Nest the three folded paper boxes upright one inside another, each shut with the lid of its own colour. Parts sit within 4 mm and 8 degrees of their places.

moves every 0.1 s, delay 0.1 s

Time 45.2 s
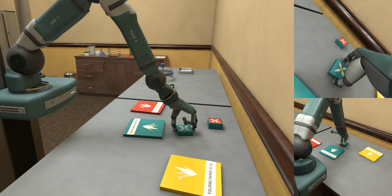C518 R535593438502600505600498494037t515510624i516582626m506544572e457467433

R499501497510514499500
R499501497510514498500
R499501498511514497500
R499501498511513497500
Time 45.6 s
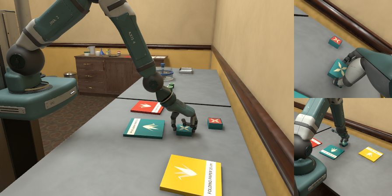C518 R534593437508598520596498473037t515510624i516582626m506544572e457467432

R498501498509512497500
R499500498508509497500
R500494499505506498500
R501484500
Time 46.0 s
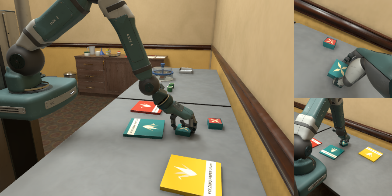C518 R534593437516594530591498458037t515510624i516582626m506544572e458468431

R507476503500499500500
R517473507498497500500
R530477512497494501500
R541486516496492502500
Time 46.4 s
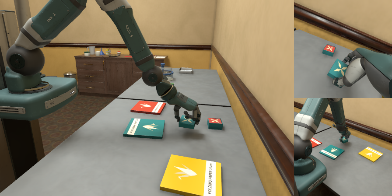C518 R539584439516594530591498459037t516510624i515582626m506544572e454463432

R546494518495491502500
R548498519495491501500
R544500518495492501500
R536502514496494500500
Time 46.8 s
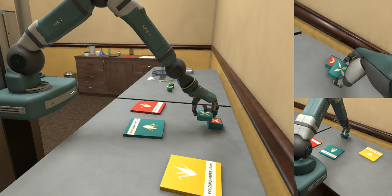C518 R559581446509596525596498472037t516510624i516582626m506544572e460470435

R526505510497495500500
R516507507
R509507504499499499500
R505504501500499499500t499502500
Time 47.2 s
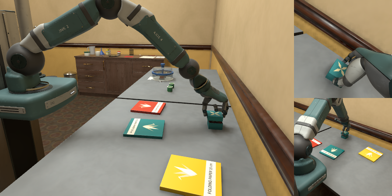C518 R569584450507597522597498478037t516510624i515582626m506544572e466479437

R502502500
hold
hold
hold
R500503500
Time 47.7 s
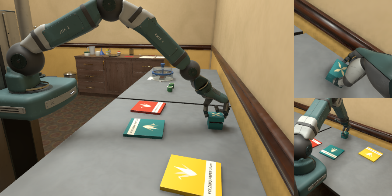C518 R569584450507597521598498478037t515510624i515582626m506544572e467481437

R500506500500500501500
R500508500
R500508500
R499508500
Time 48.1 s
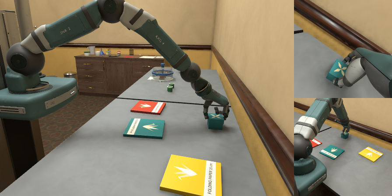C518 R569587450506597521598499478037t515510624i515582626m506544572e468482437

R500508500
R500508500
R500507500
R500504499
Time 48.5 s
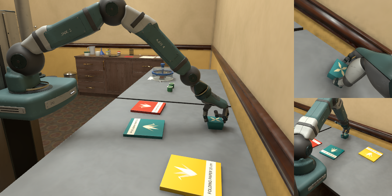C518 R569590450506597521598499478037t515510624i515582626m506544572e469484437

hold
R500500500
hold
Rt501501500
Rt500501500i500499500
Rt500499500i500501500
Rt500497500i500504500
Rt500495500i500505500
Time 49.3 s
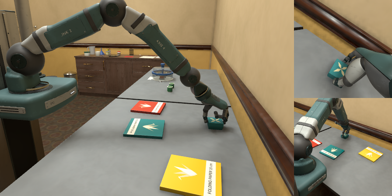C518 R569591450506597521598499478038t515510624i515582626m506544572e469485437

hold
Rm500500501
Ri500501500m500500502
Ri500501500
hold
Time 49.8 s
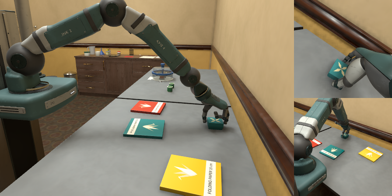C518 R569591450506597521598499478046t515505624i515588626m506543573e469485437

Rm500500501
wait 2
R499489500t500495500i500505500
R498478500
R490468499
R482464498t500499500
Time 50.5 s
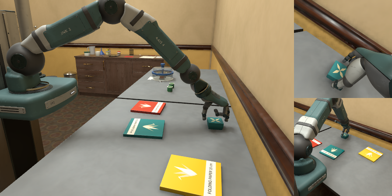C518 R569587450506597521598498478051t515502624i515592626m506543574e468482437

R477464497
R476470497
R481479498
R488486499
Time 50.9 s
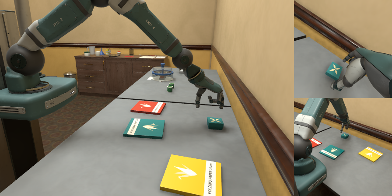C518 R560572449507597521598498478053t515500624i515593626m506543574e458468436

R494493499
hold
hold
hold
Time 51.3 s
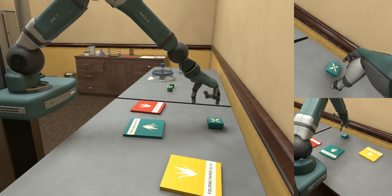C518 R557568449507597521598498478053t515500624i515593626m506543574e455465436

hold
hold
hold
hold
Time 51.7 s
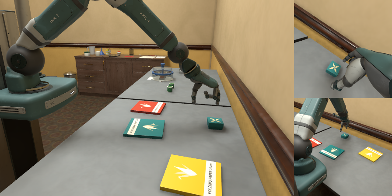C518 R557569449506597521598498478053t515500624i515593626m506543574e455465436

hold
hold
hold
hold
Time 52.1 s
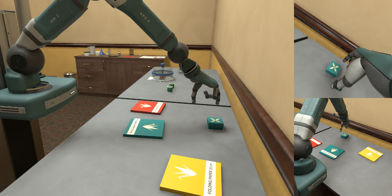C518 R557569449506597521598498478053t515500624i515593626m506543574e455465436

done
